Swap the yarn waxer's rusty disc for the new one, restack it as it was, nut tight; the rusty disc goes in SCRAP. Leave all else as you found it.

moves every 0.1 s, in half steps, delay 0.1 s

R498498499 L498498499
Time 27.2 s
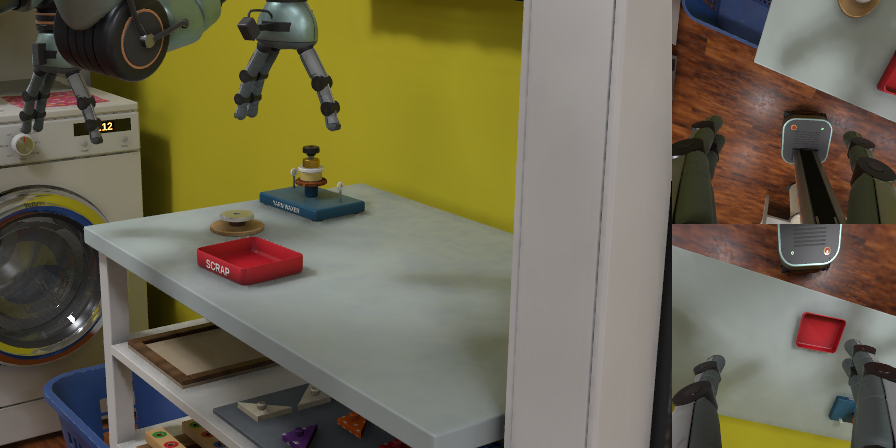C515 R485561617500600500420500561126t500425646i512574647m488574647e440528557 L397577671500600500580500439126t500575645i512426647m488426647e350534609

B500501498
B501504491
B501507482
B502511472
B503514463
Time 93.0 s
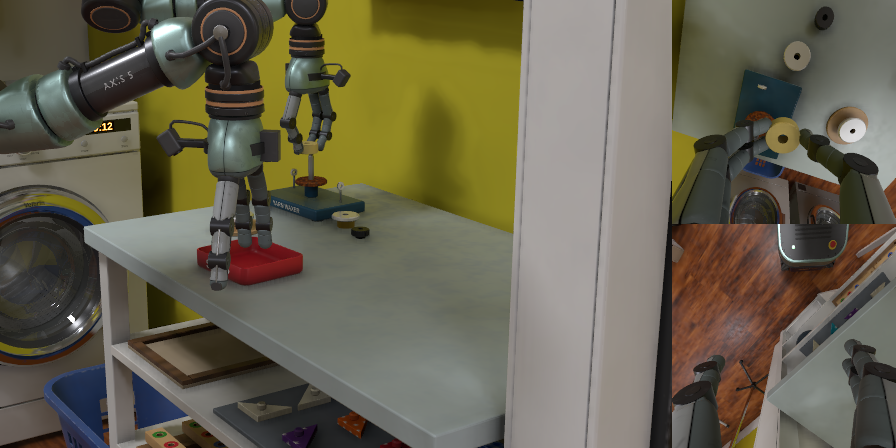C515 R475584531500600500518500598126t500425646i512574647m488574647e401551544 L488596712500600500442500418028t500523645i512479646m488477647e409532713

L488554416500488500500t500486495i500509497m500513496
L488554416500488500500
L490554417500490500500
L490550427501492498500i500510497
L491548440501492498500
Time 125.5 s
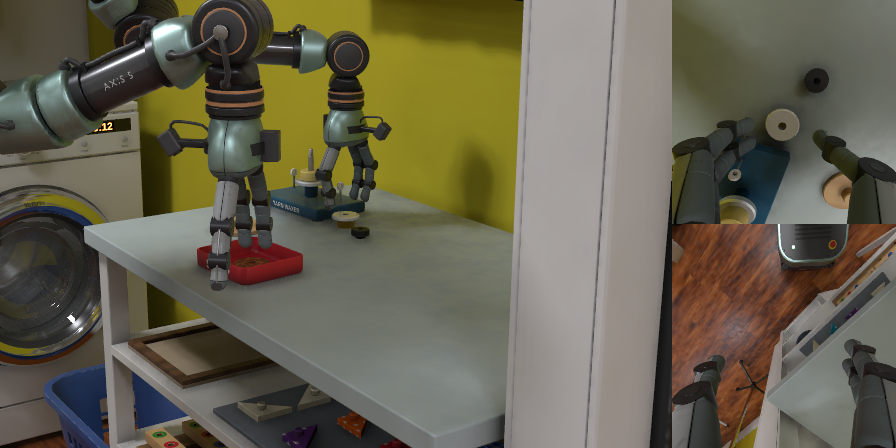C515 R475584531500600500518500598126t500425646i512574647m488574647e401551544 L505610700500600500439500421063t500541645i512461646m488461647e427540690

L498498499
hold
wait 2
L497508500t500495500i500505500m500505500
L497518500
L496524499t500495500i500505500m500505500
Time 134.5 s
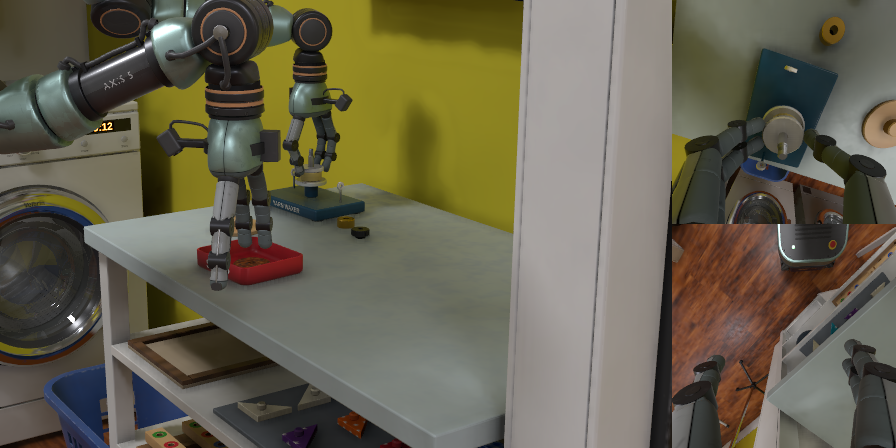C515 R475584531500600500518500598126t500425646i512574647m488574647e401551544 L490603731500600500439500421044t500531645i512470647m488469647e414531712

L497452498
L498442496t500501500i500499500
L500444493
L505462482
L515480469500502500500
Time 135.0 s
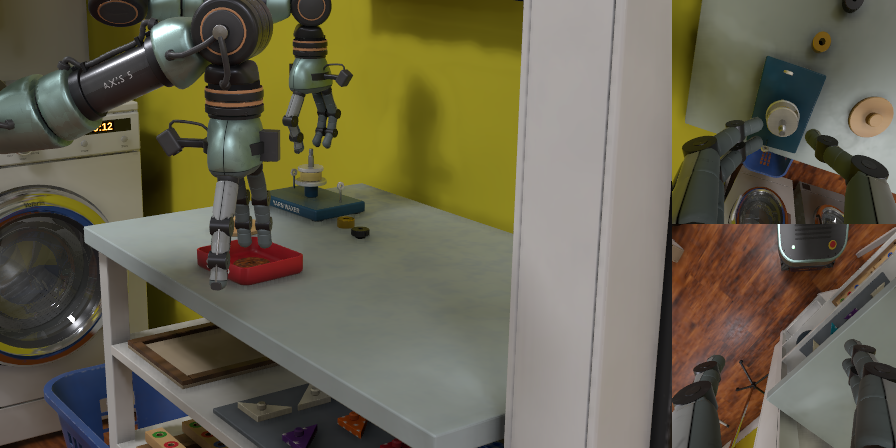C515 R475584531500600500518500598126t500425646i512574647m488574647e401551544 L491591729500600501439500421046t500532645i512469647m488469647e412527716

L525504447
L533520428500504500500
L537536419500504500500
L539546420500504500500
L533558428
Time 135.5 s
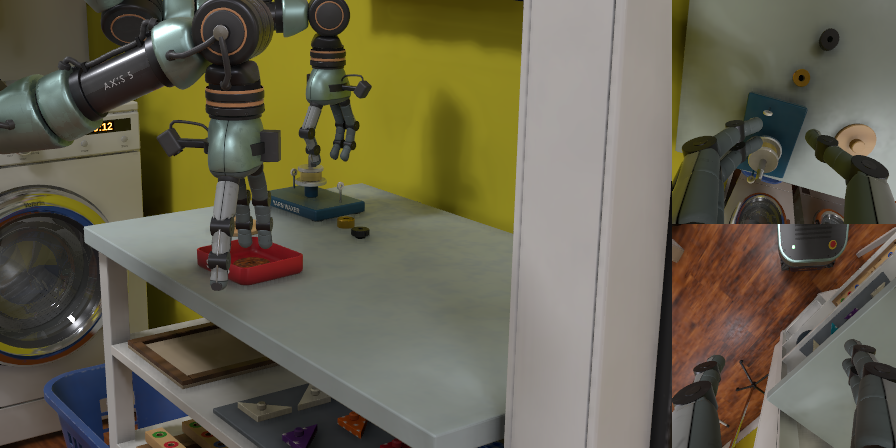C515 R475584531500600500518500598126t500425646i512574647m488574647e401551544 L501600709499600500436499423046t500532645i512469647m488469647e421536701

L526564438501502498500
L518556454501502498500
L511540471
L505522486
L501508496
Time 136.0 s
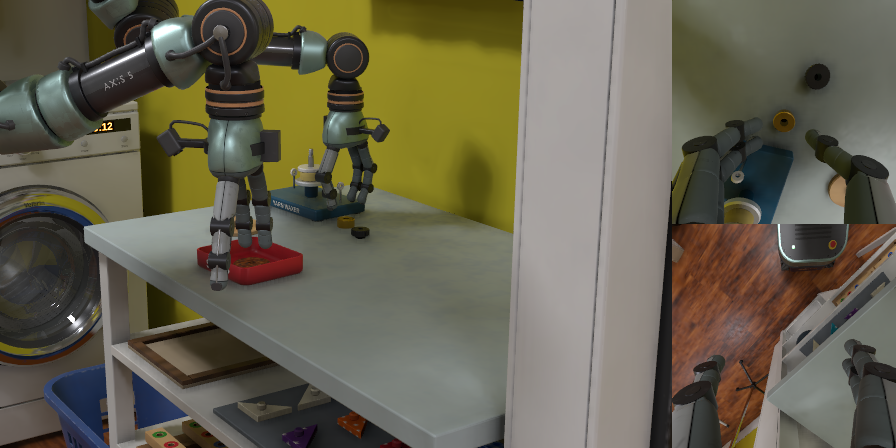C515 R475584531500600500518500598126t500425646i512574647m488574647e401551544 L506612701500600500436500423046t500532645i512469647m488469647e428539689

hold
hold
hold
L497508498t500495500i500505500m500506500
L497518498
L498524496t500495500i500505500m500506500
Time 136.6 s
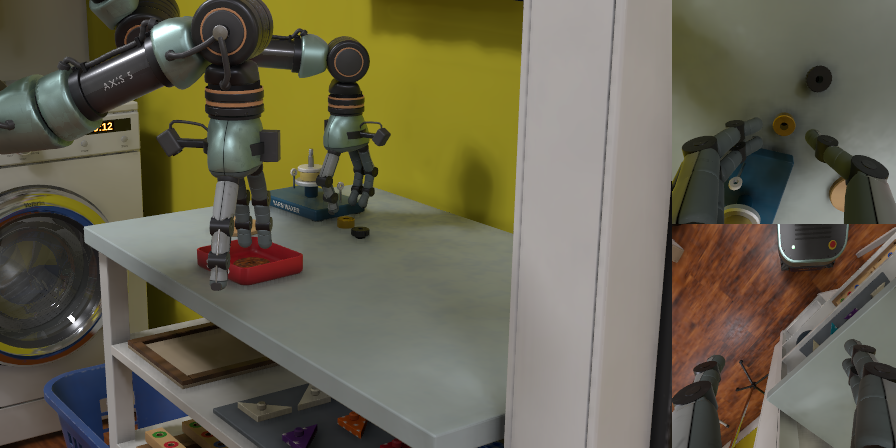C515 R475584531500600500518500598126t500425646i512574647m488574647e401551544 L505615700500600500436500423040t500529645i512472647m488472647e428540688

L500524497t500495500i500505500m500506500
L498516499t500495500i500505500m500506500
L498508499t500495500i500505500m500506500
Lt500495500i500505500m500506500
Lt500495500i500505500m500506500
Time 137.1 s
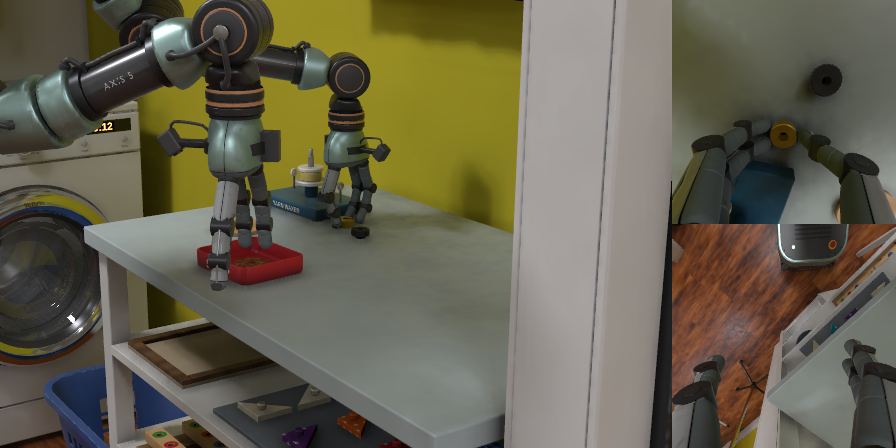C515 R475584531500600500518500598126t500425646i512574647m488574647e401551544 L506619700500600500436500423027t500523645i512478647m488480647e430539686

L497498500t500499500i500505500m500503500
Lt500501500i500505500m500501499
Lt500496499i500502500m500504499
Lt500489496i500504498m500508497
Lt500487495i500505497m500509497
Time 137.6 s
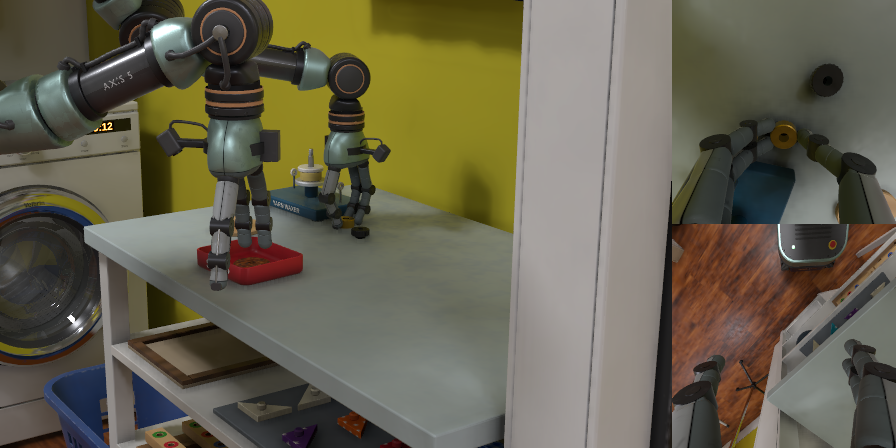C515 R475584531500600500518500598126t500425646i512574647m488574647e401551544 L506619700500600500436500423022t500521646i512482647m488482647e430539686

Lt500488496i500506497
L497494498
L497476498i500507498m500509497
L496456502
L491444513
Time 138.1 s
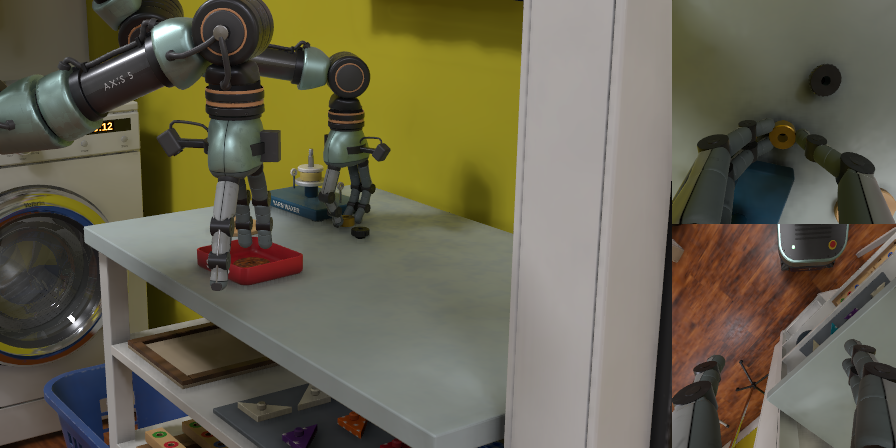C515 R475584531500600500518500598126t500425646i512574647m488574647e401551544 L505615701500600500436500423021t500520645i512482646m488482647e428540688

L486438524m500510497
L478434538t500488495i500509497m500511496
L471428553500498500500t500486495i500510497m500512496
L465432564500496500500
L462442569
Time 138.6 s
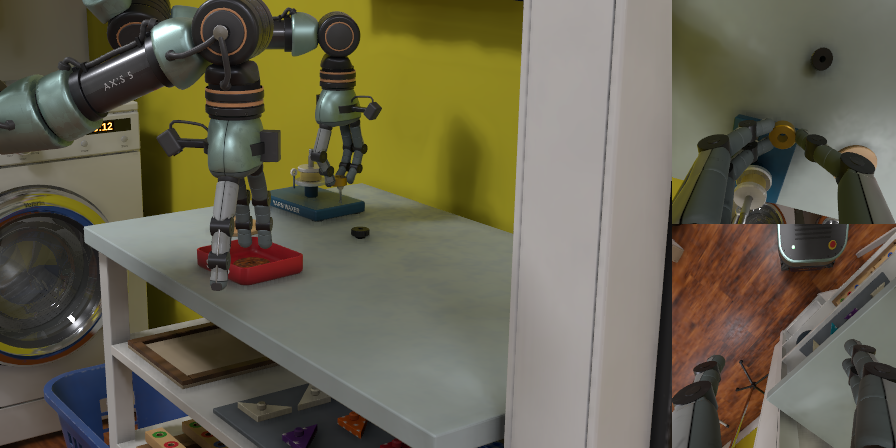C515 R475584531500600500518500598126t500425646i512574647m488574647e401551544 L499598712500600501437501423021t500520645i512482646m488482647e420536703

L461450573499496502500m500513496
L462460569
L467476558500496500500
L474492545
L486500524
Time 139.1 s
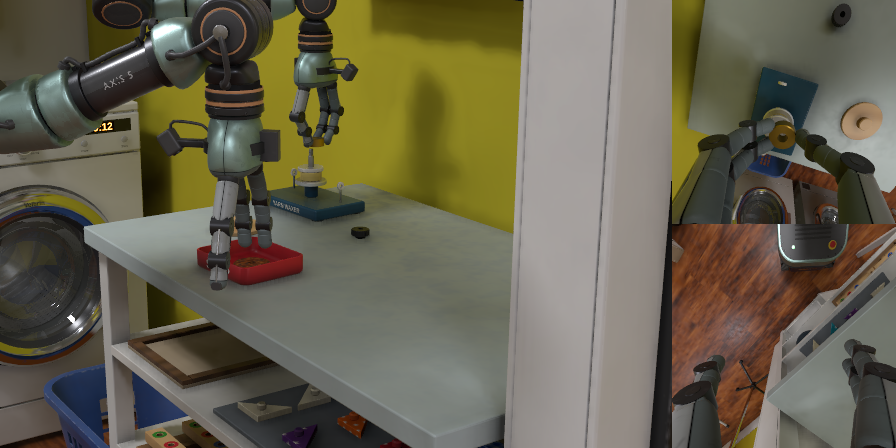C515 R475584531500600500518500598126t500425646i512574647m488574647e401551544 L491590729500600500439500421021t500520645i512482646m488482647e412526717

L494502508
hold
L497498498
hold
hold
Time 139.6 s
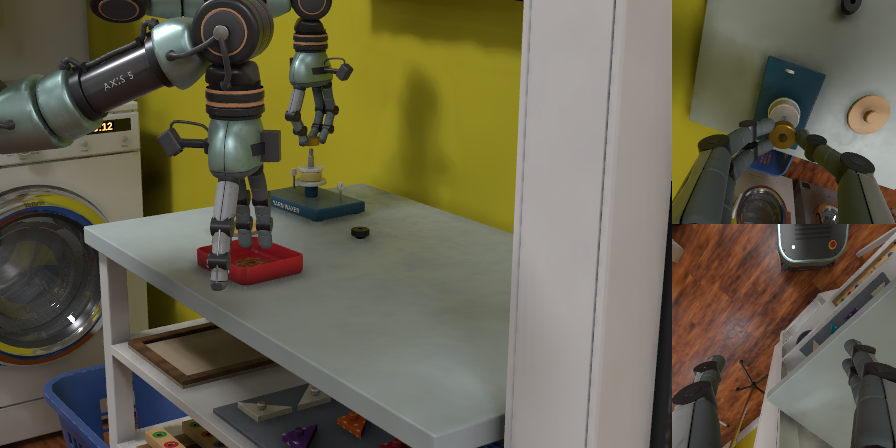C515 R475584531500600500518500598126t500425646i512574647m488574647e401551544 L490591731500600500439500421021t500520645i512482646m488482647e412526717

hold
L497500498
L498502496
L498506496
L497510498
L497514498
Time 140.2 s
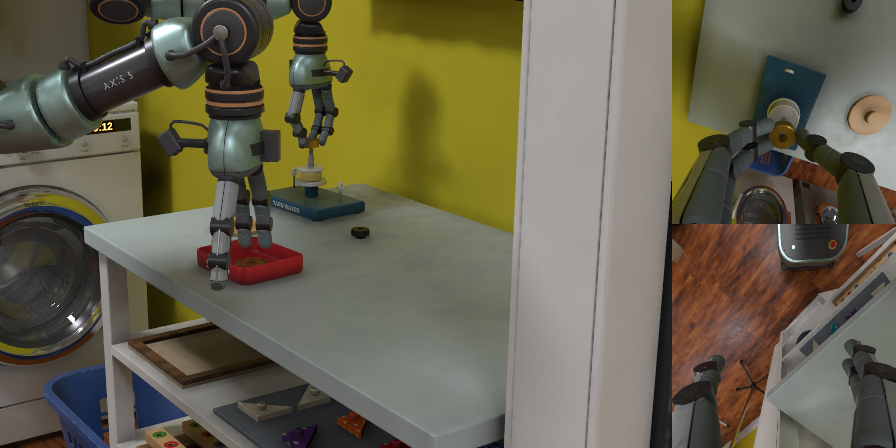C515 R475584531500600500518500598126t500425646i512574647m488574647e401551544 L490592731500600500439500421021t500520645i512482646m488482647e412526716

L497516498
L497512498
L497510498
L497506498
hold
